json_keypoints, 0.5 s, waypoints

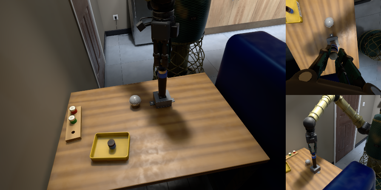R 767 -349 223, -1 0 -100, -87 50 1, 23. Camera 1285 -481 546, -73 7 -68, 16 99 -7
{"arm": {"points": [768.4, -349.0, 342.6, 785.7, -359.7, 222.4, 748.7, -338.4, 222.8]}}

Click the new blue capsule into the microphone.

{"arm": {"points": [768.2, -348.9, 329.7, 782.6, -357.9, 209.5, 751.4, -339.9, 209.9]}}
